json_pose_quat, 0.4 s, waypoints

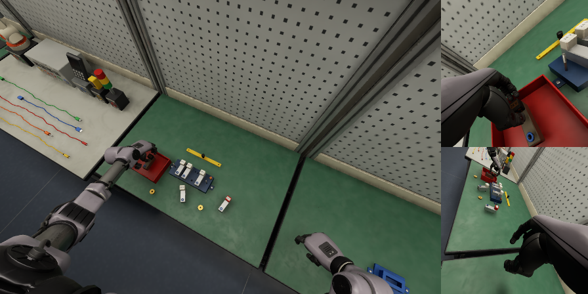R 338 -235 1048, 0 0 -100, 57 82 0, 21, tips 15 21 124, 23 72 125, 5 43 74, -11 40 66, -27 37 59. L 401 539 884, -1 1 -100, -100 1 1, 35, tips 15 -21 124, 23 -71 125, 5 -71 126, -12 -41 60, -27 -38 55. Base. Camera 215 29 1806, 39 21 -90, 47 -88 0
{"right": {"position": [0.338, -0.235, 1.048], "rotation": [0.001, -0.299, -0.954, 0.000], "gripper": 0.021, "thumb": [0.015, 0.021, 0.124], "index": [0.023, 0.072, 0.125], "middle": [0.005, 0.043, 0.074], "ring": [-0.011, 0.040, 0.066], "little": [-0.027, 0.037, 0.059]}, "left": {"position": [0.401, 0.539, 0.884], "rotation": [0.001, -0.703, 0.711, 0.007], "gripper": 0.035, "thumb": [0.015, -0.021, 0.124], "index": [0.023, -0.071, 0.125], "middle": [0.005, -0.071, 0.126], "ring": [-0.012, -0.041, 0.060], "little": [-0.027, -0.038, 0.055]}, "base": [0.000, 0.000, 0.000]}

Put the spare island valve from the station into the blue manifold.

{"right": {"position": [0.337, -0.235, 1.049], "index": [0.022, 0.071, 0.125], "middle": [0.005, 0.043, 0.073], "ring": [-0.012, 0.041, 0.065]}, "left": {"position": [0.401, 0.539, 0.892], "rotation": [0.000, -0.707, 0.707, 0.000], "gripper": 0.036, "middle": [0.005, -0.072, 0.126], "ring": [-0.011, -0.040, 0.065], "little": [-0.027, -0.038, 0.059]}}
